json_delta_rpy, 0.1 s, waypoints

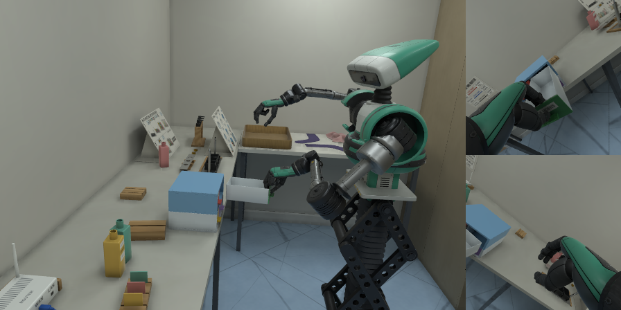R 435 -336 365, 34 3 -94, 94 9 34, 26, tips 15 27 124, 23 67 125, 7 67 125, -10 40 66, -22 39 59. L 382 -66 135, 34 -1 -94, -94 4 -34, 0, tips 15 -38 124, 24 -51 125, 6 -52 125, -11 -43 56, -22 -42 51. Base. Camera 429 1399 719, 8 -95 -29, -100 -9 4

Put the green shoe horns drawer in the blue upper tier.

{"right": {"position": {"x": 0.0, "y": 0.1, "z": 0.4}, "thumb": {"thumb_x": 0.2, "thumb_y": -0.1, "thumb_z": 0.0}, "index": {"index_x": 0.0, "index_y": 0.1, "index_z": 0.0}, "middle": {"middle_x": 0.0, "middle_y": 0.1, "middle_z": 0.0}, "ring": {"ring_x": 0.0, "ring_y": 0.9, "ring_z": -0.1}, "little": {"little_x": 0.2, "little_y": 0.0, "little_z": 0.0}}, "left": {"position": {"x": 2.0, "y": 0.2, "z": 0.0}, "rotation": {"roll": 0.0, "pitch": 0.1, "yaw": -0.6}, "thumb": {"thumb_x": 3.5, "thumb_y": -19.0, "thumb_z": -7.8}, "index": {"index_x": -3.1, "index_y": 8.6, "index_z": -3.5}, "middle": {"middle_x": -0.8, "middle_y": 9.0, "middle_z": -5.0}, "ring": {"ring_x": -0.2, "ring_y": -0.2, "ring_z": -0.1}, "little": {"little_x": 0.4, "little_y": 0.0, "little_z": -0.1}}, "base": {"forward": 0.0, "left": 0.4, "turn_left": 0.0}}
